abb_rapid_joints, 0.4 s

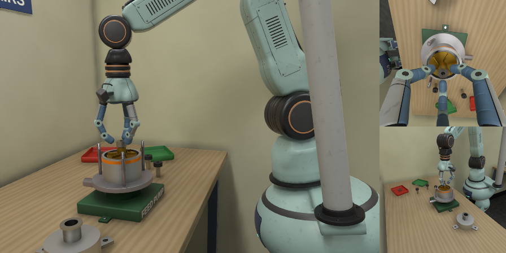R joints -22 4 108 -5 58 49, 379 151 179, 0 0 -100, 91 -41 0, 34, tips 0 -25 146, 21 13 146, -22 13 146. Torso joints 165. Base. Camera 26 799 356, 25 -95 -20, -97 -26 0
MoveAbsJ [-22.2,4.3,107.8,-5.1,57.8,48.8], vmax, fine, tool0;
g_MoveTo 34.3;
Set_thumb [0.0,-25.2,146.4];
Set_index [21.5,12.6,146.2];
Set_middle [-21.9,12.9,146.4];
Set_torso [164.9];
Set_base [0.0,0.0,0.0];

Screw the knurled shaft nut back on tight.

MoveAbsJ [-22.1,4.4,107.7,-5.0,58.0,-6.1], vmax, fine, tool0;
g_MoveTo 34.6;
Set_thumb [0.0,-25.3,146.3];
Set_index [22.0,12.6,146.2];
Set_middle [-22.5,13.2,146.4];
Set_base [0.1,0.1,0.0];
